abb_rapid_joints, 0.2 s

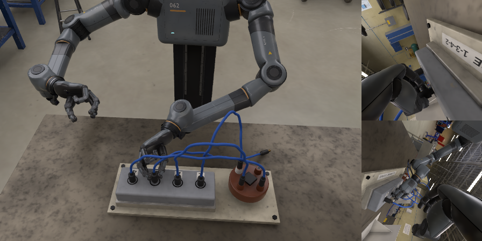R joints 1 66 -10 92 -24 57 3, 571 -300 228, 89 43 -17, -42 90 10, 38, tips 17 20 124, 26 74 125, 6 74 125, -13 40 67. L joints 51 28 -74 82 -26 -38 15, 686 -62 114, 93 21 -31, -22 98 2, 14, tips 16 -32 123, 25 -63 125, 6 -62 125, -13 -42 57. Torso joints 644. Base. Camera 1186 76 856, -70 -8 -71, -11 99 0
T_ROB_R: MoveAbsJ [0.8,66.4,-10.4,91.6,-23.9,56.7,3.4], vmax, fine, tool0;
T_ROB_R: g_MoveTo 37.5;
T_ROB_R: Set_thumb [16.5,19.7,123.8];
T_ROB_R: Set_index [26.0,73.7,124.9];
T_ROB_R: Set_middle [5.6,73.7,124.6];
T_ROB_R: Set_ring [-13.1,40.5,66.7];
T_ROB_L: MoveAbsJ [51.2,27.6,-74.1,82.0,-25.8,-37.8,14.8], vmax, fine, tool0;
T_ROB_L: g_MoveTo 13.8;
T_ROB_L: Set_thumb [16.1,-32.3,123.3];
T_ROB_L: Set_index [25.0,-63.1,124.8];
T_ROB_L: Set_middle [5.6,-62.1,124.7];
T_ROB_L: Set_ring [-13.4,-41.5,57.1];
Set_torso [643.8];
Set_base [0.0,0.0,0.0];

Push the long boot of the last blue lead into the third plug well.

T_ROB_R: MoveAbsJ [1.0,66.4,-10.5,91.5,-23.9,56.7,3.4], vmax, fine, tool0;
T_ROB_R: g_MoveTo 37.9;
T_ROB_R: Set_thumb [16.6,19.8,123.8];
T_ROB_R: Set_index [26.1,74.3,124.9];
T_ROB_R: Set_middle [5.6,73.7,124.7];
T_ROB_R: Set_ring [-13.4,39.9,66.2];
T_ROB_L: MoveAbsJ [51.1,27.5,-74.2,81.6,-25.8,-37.7,14.9], vmax, fine, tool0;
T_ROB_L: g_MoveTo 0.0;
T_ROB_L: Set_thumb [21.9,-68.0,105.8];
T_ROB_L: Set_index [23.0,-42.4,116.9];
T_ROB_L: Set_middle [5.6,-42.8,115.0];
T_ROB_L: Set_ring [-13.4,-42.5,56.2];
Set_base [-0.1,0.0,0.0];
